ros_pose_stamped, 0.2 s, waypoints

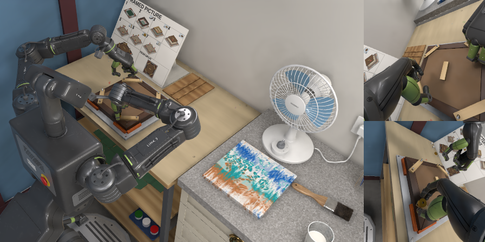R 354 118 65, 0 -1 -100, 64 77 -1, 29, tips 15 25 125, 24 69 125, 6 69 126, -10 41 61, -22 40 55. L 491 240 115, 0 0 -100, -68 73 0, 17, tips 16 -24 107, 17 -70 108, 6 -43 74, -10 -40 66, -21 -39 60. Base. Camera -358 -825 1191, 55 46 -70, 70 -71 8
right_pose: {position: {x: 0.3539, y: 0.1178, z: 0.0649}, orientation: {x: 0.338, y: 0.941, z: -0.006, w: 0.003}}
right_gripper: {position: 0.0289}
right_thumb: {thumb_x: 0.0150, thumb_y: 0.0247, thumb_z: 0.1245}
right_index: {index_x: 0.0239, index_y: 0.0686, index_z: 0.1253}
right_middle: {middle_x: 0.0057, middle_y: 0.0687, middle_z: 0.1255}
right_ring: {ring_x: -0.0096, ring_y: 0.0406, ring_z: 0.0612}
right_little: {little_x: -0.0216, little_y: 0.0401, little_z: 0.0555}
left_pose: {position: {x: 0.4907, y: 0.2399, z: 0.1155}, orientation: {x: -0.366, y: 0.931, z: 0.000, w: 0.000}}
left_gripper: {position: 0.0175}
left_thumb: {thumb_x: 0.0165, thumb_y: -0.0243, thumb_z: 0.1066}
left_index: {index_x: 0.0169, index_y: -0.0699, index_z: 0.1076}
left_middle: {middle_x: 0.0064, middle_y: -0.0435, middle_z: 0.0744}
left_ring: {ring_x: -0.0098, ring_y: -0.0401, ring_z: 0.0657}
left_little: {little_x: -0.0213, little_y: -0.0386, little_z: 0.0596}
base: {forward: 0.0000, left: 0.0000, turn_left: 0.000}

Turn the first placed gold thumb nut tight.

right_pose: {position: {x: 0.3549, y: 0.1188, z: 0.0649}, orientation: {x: 0.152, y: 0.988, z: -0.002, w: 0.002}}
right_gripper: {position: 0.0284}
right_thumb: {thumb_x: 0.0153, thumb_y: 0.0252, thumb_z: 0.1245}
right_index: {index_x: 0.0240, index_y: 0.0687, index_z: 0.1252}
right_middle: {middle_x: 0.0057, middle_y: 0.0688, middle_z: 0.1257}
right_ring: {ring_x: -0.0096, ring_y: 0.0406, ring_z: 0.0628}
right_little: {little_x: -0.0215, little_y: 0.0400, little_z: 0.0572}
left_pose: {position: {x: 0.4905, y: 0.2405, z: 0.1153}, orientation: {x: -0.366, y: 0.931, z: 0.000, w: 0.000}}
left_gripper: {position: 0.0179}
left_thumb: {thumb_x: 0.0165, thumb_y: -0.0242, thumb_z: 0.1066}
left_index: {index_x: 0.0168, index_y: -0.0703, index_z: 0.1074}
left_middle: {middle_x: 0.0064, middle_y: -0.0440, middle_z: 0.0741}
left_ring: {ring_x: -0.0099, ring_y: -0.0400, ring_z: 0.0656}
left_little: {little_x: -0.0211, little_y: -0.0387, little_z: 0.0597}
